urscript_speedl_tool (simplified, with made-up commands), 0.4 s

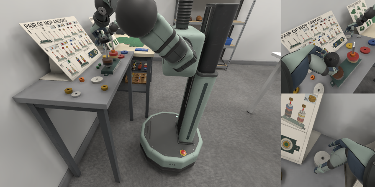R -335 291 1056, -15 86 -48, -96 -1 28, 56, tips 13 -8 104, 13 86 105, 5 37 62, -9 34 55. L -187 146 696, 18 87 47, 93 0 -36, 31, tips 13 -11 104, 12 -71 105, 5 -38 53, -8 -37 47. Base. Camera 1150, 0 57 82, 100 0 0

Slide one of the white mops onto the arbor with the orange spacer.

right: speedl(in_tool([-0.002, 0.000, 0.001, 0.00, 0.00, 0.00]), a=5)
right: rq_move(76)
right: set_thumb([0.000, 0.000, 0.000])
right: set_index([0.000, 0.000, 0.000])
right: set_middle([0.000, 0.000, 0.000])
right: set_ring([0.000, 0.000, 0.000])
left: speedl(in_tool([0.001, -0.001, 0.000, 0.00, 0.00, 0.00]), a=5)
left: rq_move(205)
left: set_thumb([0.000, 0.000, 0.000])
left: set_index([0.000, 0.000, 0.000])
left: set_middle([0.000, 0.000, 0.000])
left: set_ring([0.000, 0.000, 0.000])
set_base([0.000, 0.000, 0.000])
